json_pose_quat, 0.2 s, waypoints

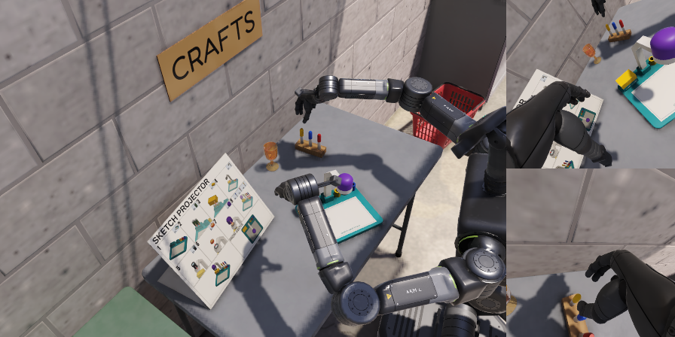R 723 -357 174, 20 16 -97, 64 -77 0, 43, tips 15 18 124, 23 76 125, 6 76 125, -10 40 66, -22 39 59. L 564 142 241, 0 0 -100, -64 77 0, 96, tips 15 12 123, 21 -106 124, 4 -106 125, -13 -107 122, -28 -104 102. Base. Camera 239 937 1277, 35 -62 -70, -91 -40 -10
{"right": {"position": [0.723, -0.357, 0.174], "rotation": [0.042, -0.932, -0.339, -0.122], "gripper": 0.043, "thumb": [0.015, 0.018, 0.124], "index": [0.023, 0.076, 0.125], "middle": [0.006, 0.076, 0.125], "ring": [-0.010, 0.040, 0.066], "little": [-0.022, 0.039, 0.059]}, "left": {"position": [0.564, 0.142, 0.241], "rotation": [0.001, -0.341, 0.940, 0.001], "gripper": 0.096, "thumb": [0.015, 0.012, 0.123], "index": [0.021, -0.106, 0.124], "middle": [0.004, -0.106, 0.125], "ring": [-0.013, -0.107, 0.122], "little": [-0.028, -0.104, 0.102]}, "base": [0.000, 0.000, 0.000]}

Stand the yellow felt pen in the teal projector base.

{"right": {"position": [0.728, -0.362, 0.140], "rotation": [0.042, -0.934, -0.333, -0.123], "middle": [0.007, 0.076, 0.125], "ring": [-0.010, 0.041, 0.066], "little": [-0.021, 0.039, 0.059]}, "left": {"position": [0.564, 0.142, 0.242], "rotation": [0.000, -0.341, 0.940, 0.000]}}
